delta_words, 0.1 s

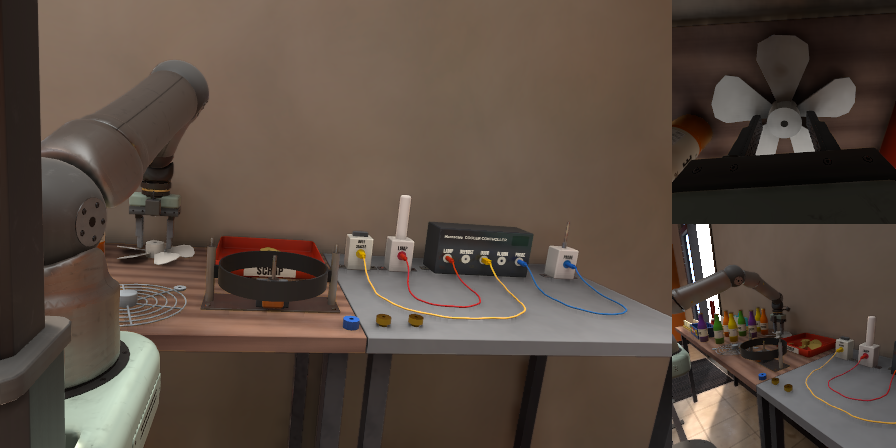R -420 298 1115, 0 100 0, 98 0 20, 56. Base. Camera 1130, 2 18 98, 100 -9 0

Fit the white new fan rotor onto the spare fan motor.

R right 0 close 40 B500500500
